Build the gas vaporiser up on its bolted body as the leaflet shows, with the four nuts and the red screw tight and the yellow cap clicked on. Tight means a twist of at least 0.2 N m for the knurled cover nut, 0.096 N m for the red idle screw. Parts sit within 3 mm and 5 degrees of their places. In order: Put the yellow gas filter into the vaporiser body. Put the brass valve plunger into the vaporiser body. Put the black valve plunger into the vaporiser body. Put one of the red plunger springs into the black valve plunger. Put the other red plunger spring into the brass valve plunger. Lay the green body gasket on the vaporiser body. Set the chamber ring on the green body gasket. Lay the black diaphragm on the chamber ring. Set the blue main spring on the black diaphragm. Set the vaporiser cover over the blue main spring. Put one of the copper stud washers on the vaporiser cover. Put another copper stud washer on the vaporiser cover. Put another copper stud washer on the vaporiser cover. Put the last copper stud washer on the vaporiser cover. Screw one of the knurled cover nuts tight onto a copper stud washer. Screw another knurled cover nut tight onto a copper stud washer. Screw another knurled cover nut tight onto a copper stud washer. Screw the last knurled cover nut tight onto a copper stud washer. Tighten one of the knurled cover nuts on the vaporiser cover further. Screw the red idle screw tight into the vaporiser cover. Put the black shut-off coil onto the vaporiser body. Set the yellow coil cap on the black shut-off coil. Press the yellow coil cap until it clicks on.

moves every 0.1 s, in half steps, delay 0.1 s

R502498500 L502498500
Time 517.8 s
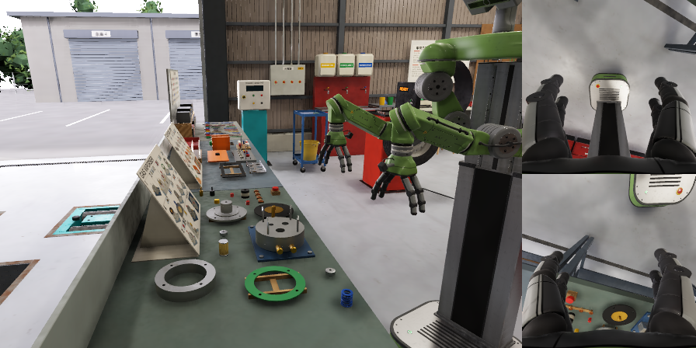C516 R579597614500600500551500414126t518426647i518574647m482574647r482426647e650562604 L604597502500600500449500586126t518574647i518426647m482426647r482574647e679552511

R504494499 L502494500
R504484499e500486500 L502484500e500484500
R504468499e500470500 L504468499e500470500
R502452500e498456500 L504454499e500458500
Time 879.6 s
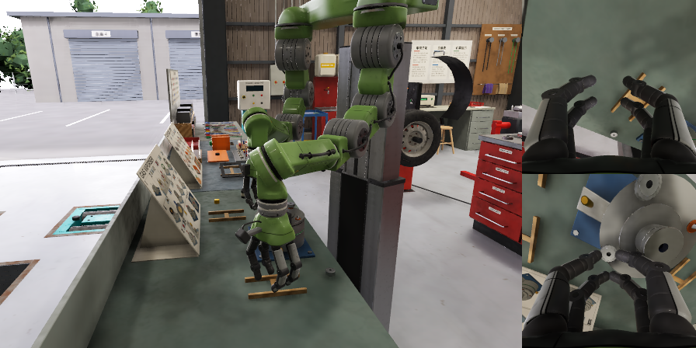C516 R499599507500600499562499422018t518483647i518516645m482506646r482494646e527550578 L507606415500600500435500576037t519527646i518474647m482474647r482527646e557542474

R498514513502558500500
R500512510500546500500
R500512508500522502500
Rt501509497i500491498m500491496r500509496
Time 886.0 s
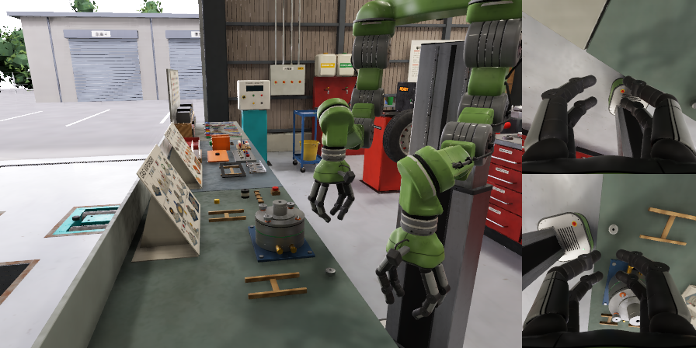C516 R547591465500600500406500466021t518482646i518518647m482518647r482482646e578549533 L572606394500600501435500576037t519527646i518474647m482474647r482527646e620542453

hold
hold
hold
hold
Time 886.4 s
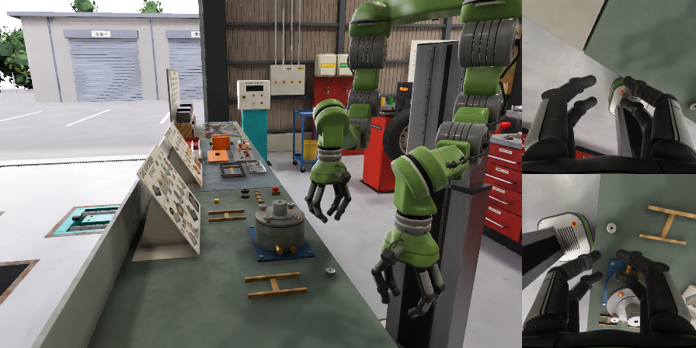C516 R545591466501600500406500466021t518482646i518518647m482518647r482482646e578549533 L569606394501600500435500576037t519527646i518474647m482474647r482527646e620542453

hold
hold
hold
hold
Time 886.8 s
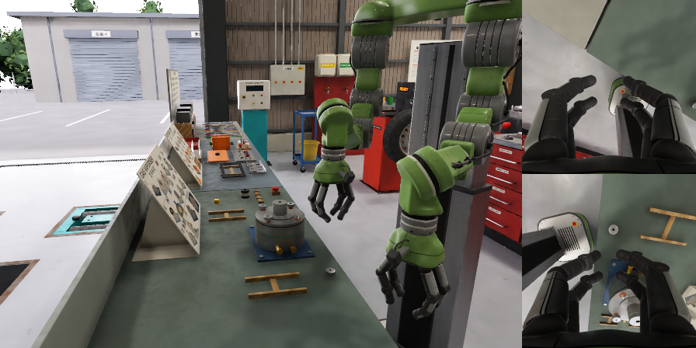C516 R547591466500600500406500466021t518482646i518518647m482518647r482482646e579549533 L571606394500600500435500576037t519527646i518474647m482474647r482527646e620542453

R500500500500468500500t500502500i500498500m500498500r500502500
R504506497500434500500t500503499i500494498m500495499r500504499
R504512497500418500500t500509497i500485494m500486495r500513495
R504514497500418500500t500501500i500497499m500498499r500502500
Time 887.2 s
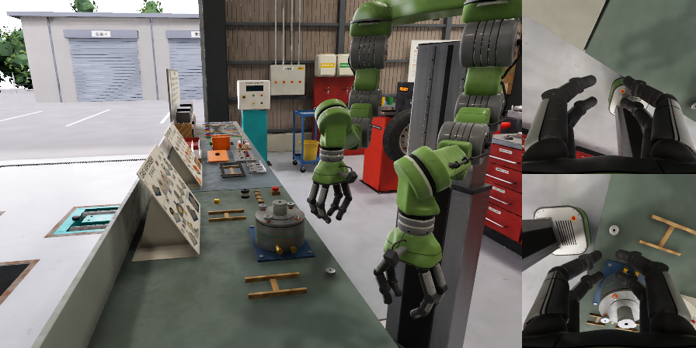C516 R546592465500600500416500446017t518483646i518516646m482516646r482484646e578548533 L570606394500600500435500576037t519527646i518474647m482474647r482527646e620542453

R502514498500418500500t500505498i500492497m500492497r500508497
R500514498500420500500t500497502i500507503m500507503r500494503
R500516498500420500500t500497502i500507503
R502516498500418500500
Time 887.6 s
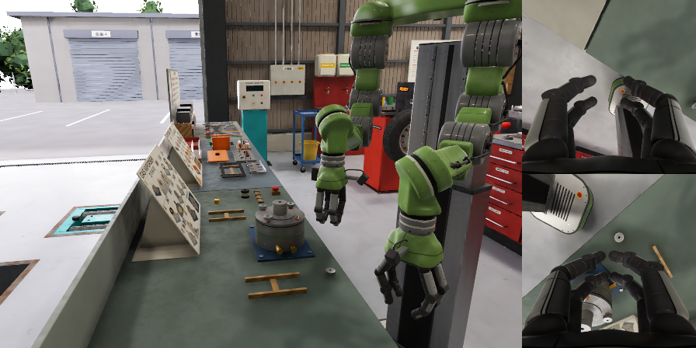C516 R546595464500600501459501409004t518488645i518508644m482509644r482491644e578547532 L571606394500600500435500576037t519527646i518474647m482474647r482527646e620542453

R502514498498418500500
R502514498498418500500
R502514498500418500500
R502514498500418500500e499488496
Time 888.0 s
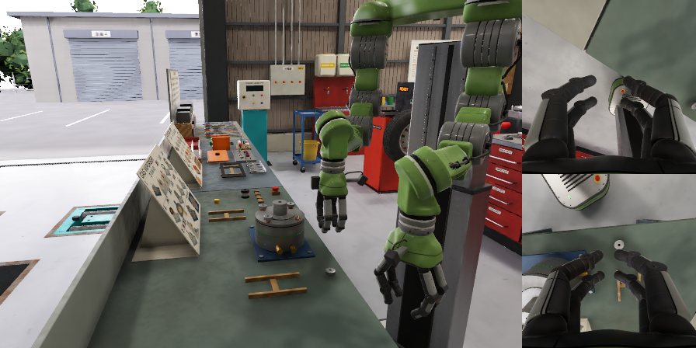C516 R546598463500600500517500401015t518484647i518515647m482516647r482485647e579547532 L570606394500600500435500576037t519527646i518474647m482474647r482527646e620542453

R502514498500420500500
R502516498500420500500
R499514496498418500500
R502514498498418500500
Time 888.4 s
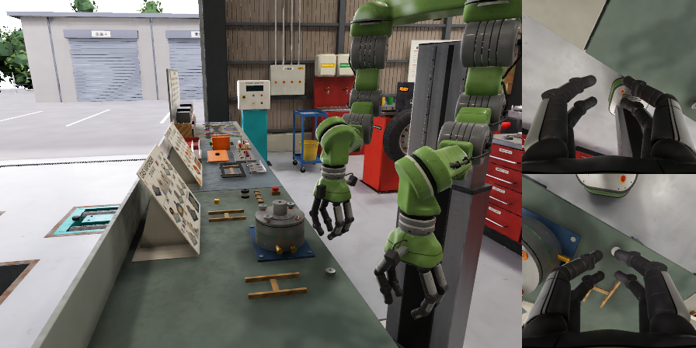C516 R546602462500600501568501427015t518484647i518516647m482516647r482485647e579545532 L571606394500600500435500576037t519527646i518474647m482474647r482527646e620542453

R502514498500418500500
R502514498500418500500
R501512496500418500500
R502514498500420500500
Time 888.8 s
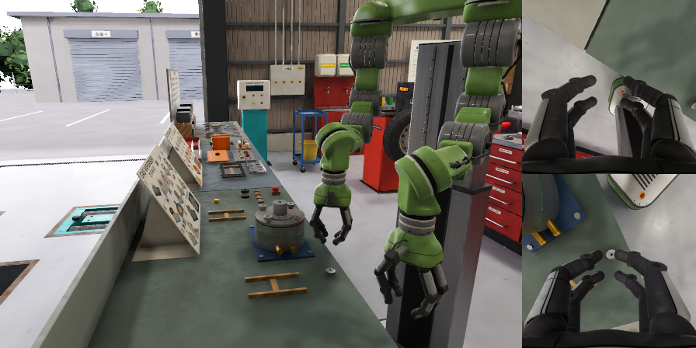C516 R546605461500600501597500477015t518484647i518516647m482516647r482485647e578544531 L571606394500600500435500576037t519527646i518474647m482474647r482527646e620542453

R502514498498420500500
R502514498498418500500
R502514498500418500500
R502514498500418500500e496488493
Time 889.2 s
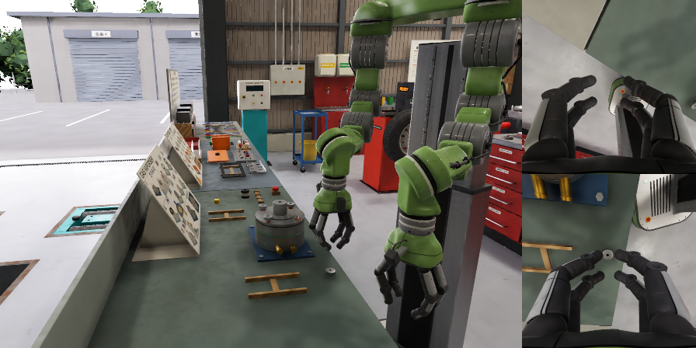C516 R547608460500600500594500534015t518484647i518516647m482516647r482485647e578543530 L570606394500600500435500576037t519527646i518474647m482474647r482527646e620542453

R500514498500418500500e497488495
R500514498498418500500e497492495
R501514496498418500500
R502516498500420500500
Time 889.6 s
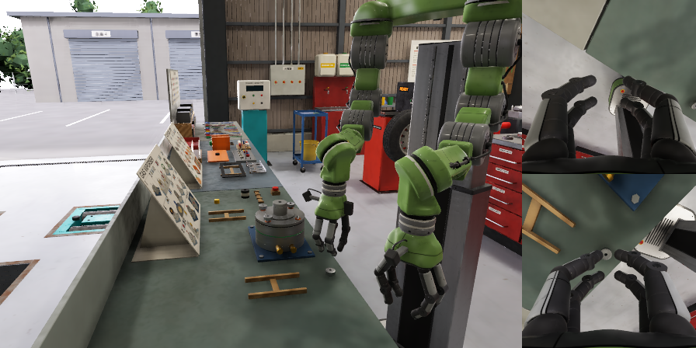C516 R546611458500600500559500581015t518484647i518516647m482516647r482485647e578541529 L571606394500600500435500576037t519527646i518474647m482474647r482527646e620542453

R502514498500420500500
R500514498498418500500
R500514498498418500500
R502514500500418500500
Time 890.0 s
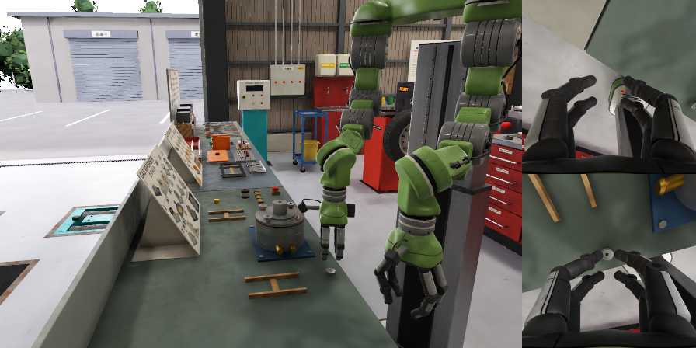C516 R547615457500600500505500600015t518484647i518516647m482516647r482485647e578541527 L570606394500600500435500576037t519527646i518474647m482474647r482527646e620542453

R502514500500418500500
R500516500500420500500
R500518500500430500500
R500518502498442500500
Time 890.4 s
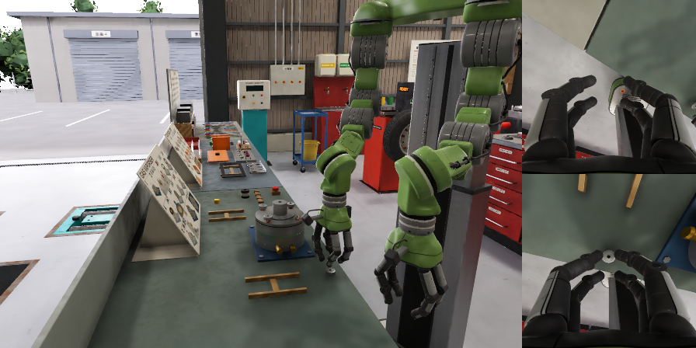C516 R547618456500600500449500586015t518484647i518516647m482516647r482485647e577540526 L571606394500600500435500576037t519527646i518474647m482474647r482527646e620542453

R501512504498464500500
hold
hold
hold
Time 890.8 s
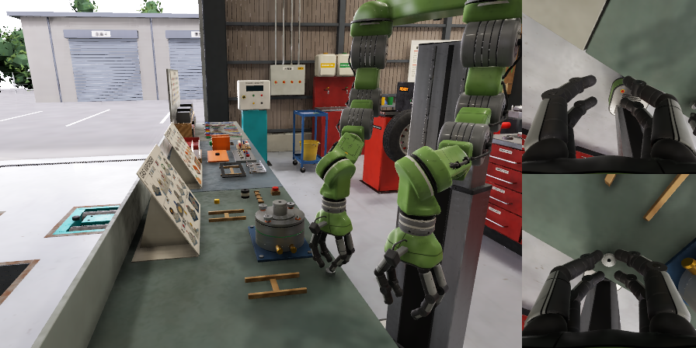C516 R547621456500600500427500569015t518484647i518516647m482516647r482485647e577540526 L570606394500600500435500576037t519527646i518474647m482474647r482527646e620542453

hold
hold
R502500502
R502502502
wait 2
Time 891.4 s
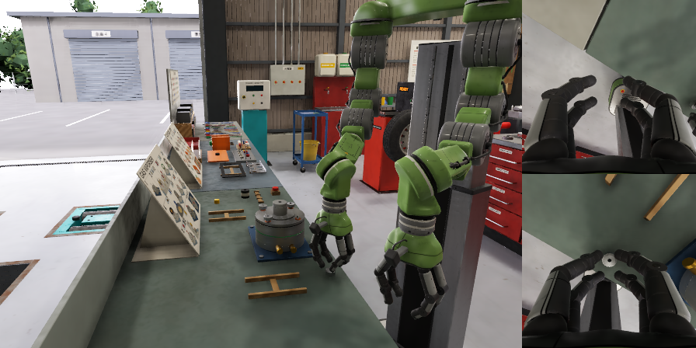C516 R547621456500600500428500569015t518484647i518516647m482516647r482485647e577540525 L571606394500600500435500576037t519527646i518474647m482474647r482527646e620542453

hold
R501512504
R499524504
R499526504
R498520502500500500500
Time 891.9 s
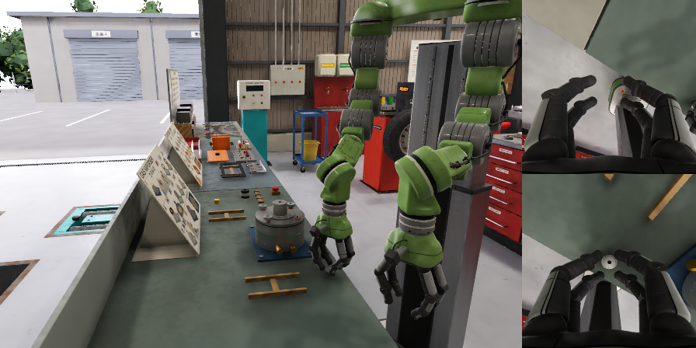C516 R547625456500600500428500569015t518484647i518516647m482516647r482485647e576541525 L571606394500600500435500576037t519527646i518474647m482474647r482527646e620542453

R501512504
hold
hold
Rt500503500i500497500m500497500r500503500
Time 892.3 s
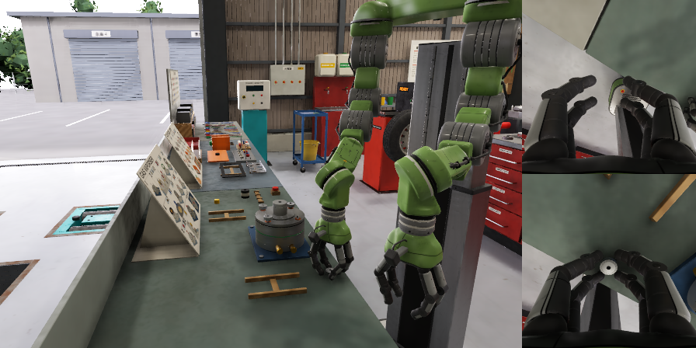C516 R546627457500600500428500569015t518484647i518516647m482516647r482485647e576541524 L570606394500600500435500576037t519527646i518474647m482474647r482527646e620542453

Rt500505500i500495500m500495500r500505500
Rt500505500i500495500m500495500r500505500
Rt500505500i500494500m500495500r500505500
Rt500505500i500494500m500494500r500505500
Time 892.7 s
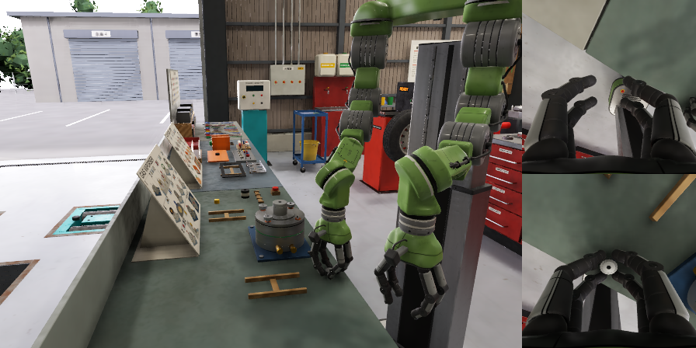C516 R546627457500600500428500569006t518489647i518511647m482511647r482489647e576542524 L571606394500600500435500576037t519527646i518474647m482474647r482527646e620542453

Rt500505500i500494500m500494500r500506500
Rt500502499i500497499m500498499r500503499
Rt500506497i500491496m500492496r500509496
R500494502t500509496i500487494m500488494r500512494
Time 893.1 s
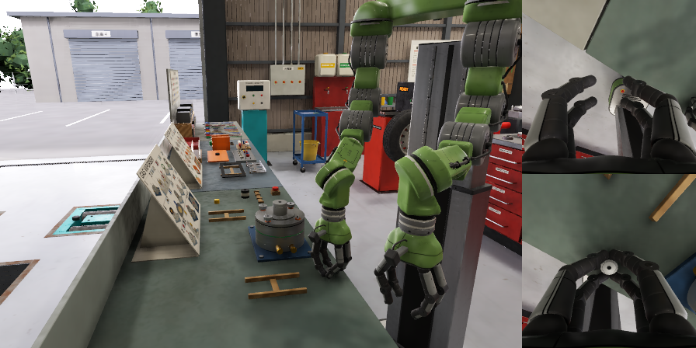C516 R546627457500600500428500569000t518493647i518507647m482508647r482493647e576541524 L571606394500600500435500576037t519527646i518474647m482474647r482527646e620542453

R498472502
R498446509500496500500
R486430533500486500500e502478530
R473426560500476498500e502476549
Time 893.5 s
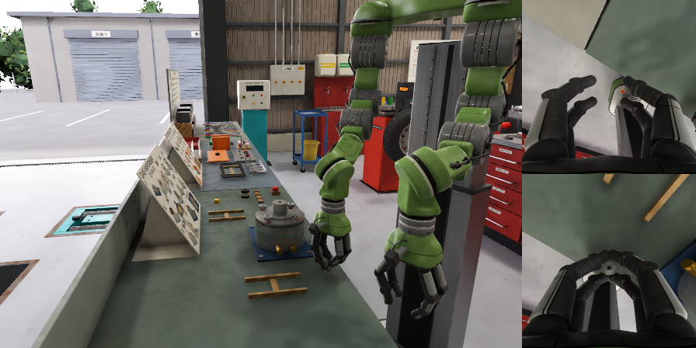C516 R546620457500600500426500567000t518495646i518506647m482506646r482494646e577540526 L570606394500600500435500576037t519527646i518474647m482474647r482527646e620542453

R461430579500470500500m500490496
R458436588502470500500
R457440590502468500500
R456442588502468500500
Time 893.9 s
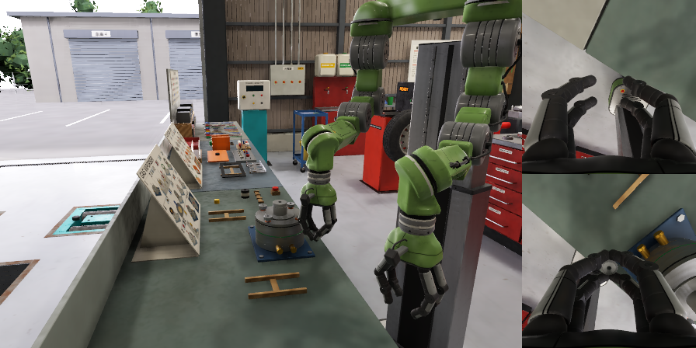C516 R538606473500600499414501551000t518495646i518506647m482506646r482494646e578536538 L571606394500600500435500576037t519527646i518474647m482474647r482527646e620542453

R456444586504470499500e503494544 Le498498498
R459450582504472499500e501508536 Le498496498
R471478561502478500500
R485506538502486500500
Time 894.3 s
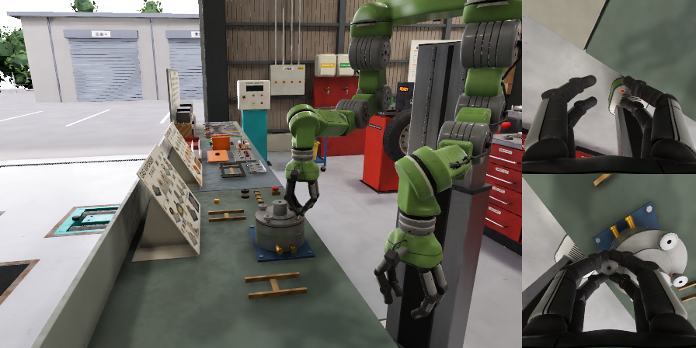C516 R529595489500600499405501532000t518495646i518506647m482506646r482494646e579535548 L571606394500600500435500576037t519527646i518474647m482474647r482527646e620541453

R495514517
hold
R500500502502500502500
hold
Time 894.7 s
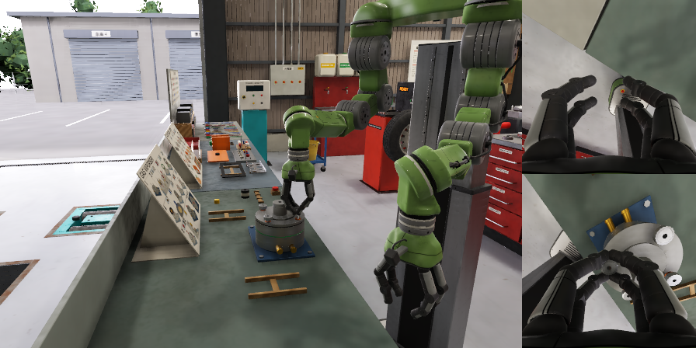C516 R528597492500600500404501528000t518495646i518506647m482506646r482494646e579536550 L570606394500600500435500576037t519527646i518474647m482474647r482527646e620541453

hold
R502502500
R502504498
R502506500
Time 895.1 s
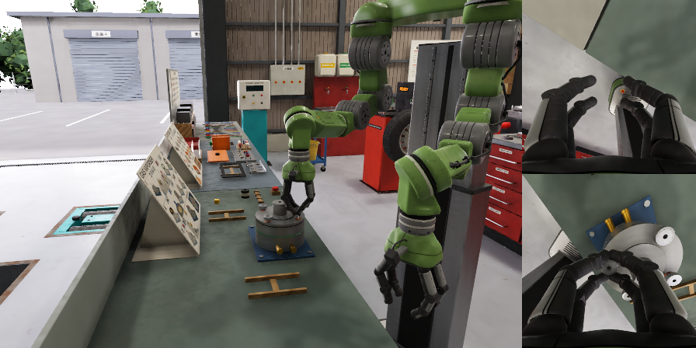C516 R528598492500600500404500528000t518495646i518506647m482506646r482494646e579536550 L571606394500600500435500576037t519527646i518474647m482474647r482527646e620541453

R500506502
R500510502
R502510502
R503508504
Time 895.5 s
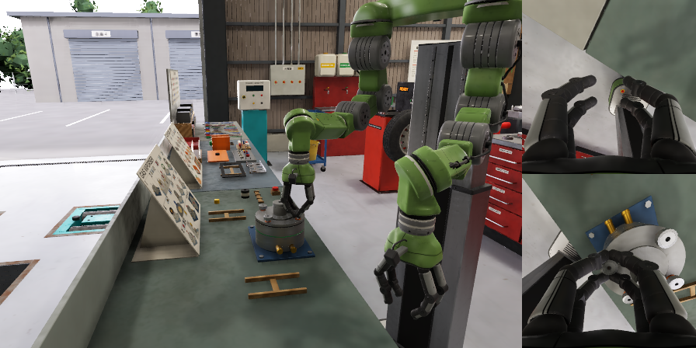C516 R528600492500600500404500528000t518495646i518506647m482506646r482494646e579537550 L570606394500600500435500576037t519527646i518474647m482474647r482527646e620541453

R501504504
Rt500505498i500492497m500493497r500508497
R500500502
hold
hold
